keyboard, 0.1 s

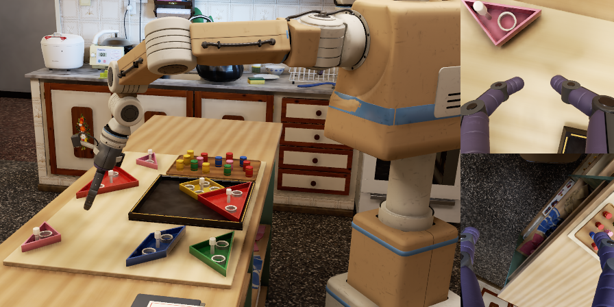R 329 258 1611, 0 100 0, -88 0 -47, 126, tips 0 -74 146, 0 74 147. L -311 505 1178, -38 92 -3, -9 0 100, 29, tips 0 23 145, 0 -23 146. Base. Camera 1430, 1 31 95, 100 -3 0

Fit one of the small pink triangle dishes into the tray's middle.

L> a20 s19 e1 j1
